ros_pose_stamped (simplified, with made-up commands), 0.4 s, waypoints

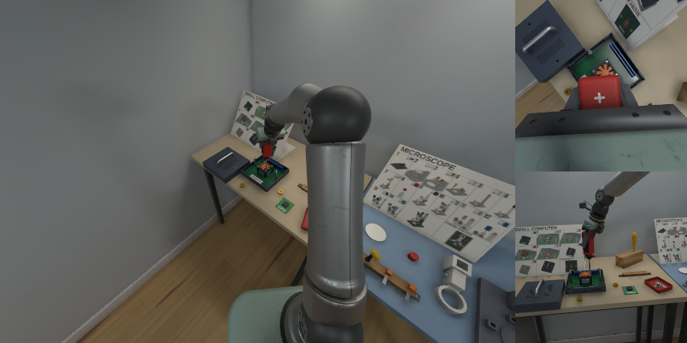R 678 49 225, 44 9 -90, 19 -98 0, 42. Head -5 46. Camera 11 143 740, 69 -6 -72, -8 -100 0
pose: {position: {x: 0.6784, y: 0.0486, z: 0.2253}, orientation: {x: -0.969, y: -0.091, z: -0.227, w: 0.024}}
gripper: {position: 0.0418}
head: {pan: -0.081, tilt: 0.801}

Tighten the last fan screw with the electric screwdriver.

pose: {position: {x: 0.6791, y: 0.0486, z: 0.2155}, orientation: {x: -0.970, y: -0.092, z: -0.225, w: 0.022}}
gripper: {position: 0.0317}
